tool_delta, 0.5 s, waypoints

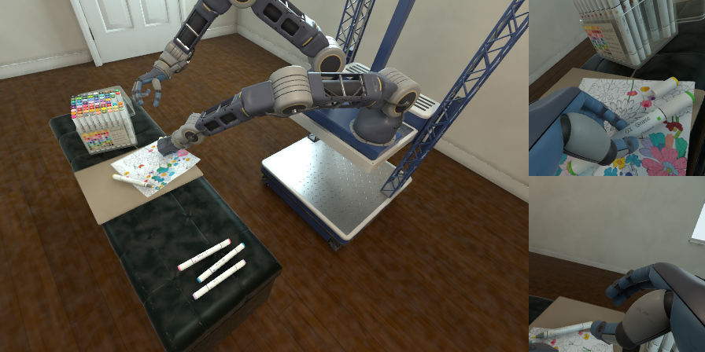R -333 502 740, 9 70 -71, -84 -34 -43, 30, tips 13 18 104, 20 61 105, 5 61 106, -8 33 56. L -284 681 706, -8 92 39, 98 1 19, 4, tips 13 -27 104, 13 -50 105, 6 -37 54, -9 -35 49. Camera 717, 7 74 67, 99 -10 0

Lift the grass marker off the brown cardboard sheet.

R501498509500500501501t500500500i501500500m500500500r500500500 L471493426532497504496t501487496i502512496m500499499r500499498
